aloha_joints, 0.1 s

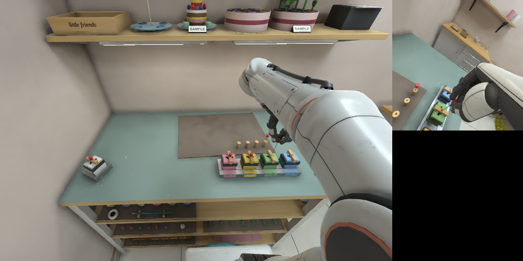R joints 4 -11 113 -69 93 68, 464 -175 189, 1 -6 -100, 0 -100 6, 2, tips 21 54 176, 34 77 178, 9 77 178, -14 61 79, -32 59 72. Torso joints 326. Base. Camera 25 153 621, 75 -3 -66, -3 -100 0
[0.072, -0.190, 1.976, -1.205, 1.617, 1.185, 0.01, 0.021, 0.054, 0.176, 0.034, 0.077, 0.178, 0.009, 0.077, 0.178, -0.014, 0.061, 0.079, -0.032, 0.059, 0.072, 0.326, 0.000, 0.000, 0.000]

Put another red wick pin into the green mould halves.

[0.064, -0.213, 2.006, -1.206, 1.584, 1.235, 0.00, 0.022, 0.060, 0.174, 0.033, 0.074, 0.177, 0.009, 0.074, 0.177, -0.014, 0.061, 0.079, -0.031, 0.059, 0.073, 0.326, 0.000, 0.000, 0.000]
